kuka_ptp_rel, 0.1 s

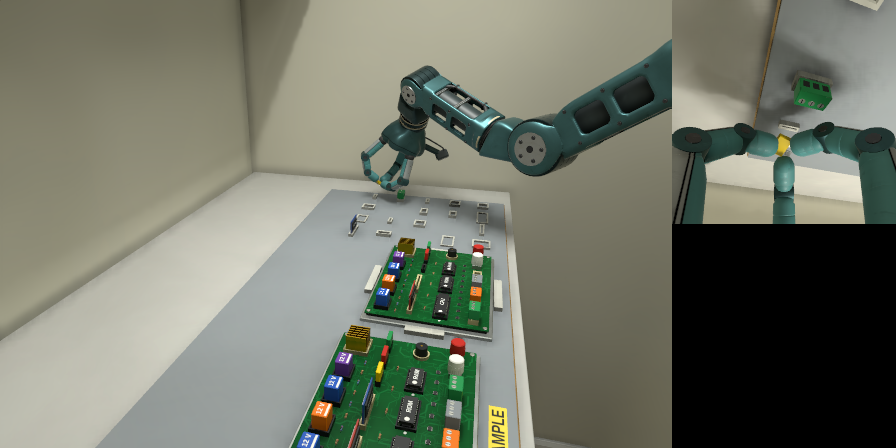R joints 8 45 67 -22 -81 -103, 699 -82 42, 37 24 -90, -23 96 16, 13, tips 0 -15 136, 13 8 137, -13 8 137. Torso joints 606. Base. Camera 77 787 388, 60 -70 -38, -76 -65 0

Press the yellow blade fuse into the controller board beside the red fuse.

PTP_REL {A1 0.00, A2 -0.02, A3 0.05, A4 0.00, A5 -0.02, A6 -0.01}
GRIP(0.0)
